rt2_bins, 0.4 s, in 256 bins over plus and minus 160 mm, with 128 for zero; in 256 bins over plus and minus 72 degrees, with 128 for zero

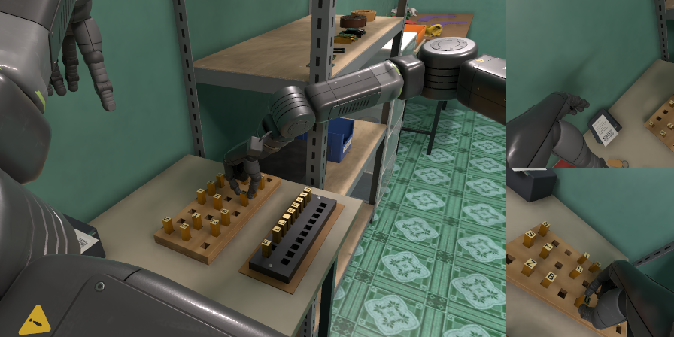R 609 -102 837, 0 0 -100, 98 22 0, 6, tips 15 32 124, 16 61 126, 7 44 74, -10 40 66, -22 39 59. L 620 161 1133, 0 0 -100, -100 0 0, 96, tips 15 12 123, 21 -106 124, 4 -106 125, -13 -107 122, -28 -104 102. Base. Camera 139 345 1283, 60 -61 -51, -73 -68 -5

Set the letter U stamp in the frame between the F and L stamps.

0 128 128 123 128 128 128 255 128 130 127 129 124 127 128 128 128 128 128 128 128 128 128 128 128 128 128 128 128 0 128 128 128 128 128 128 128 128 128 128 128 128 128 128 128 128 128 128
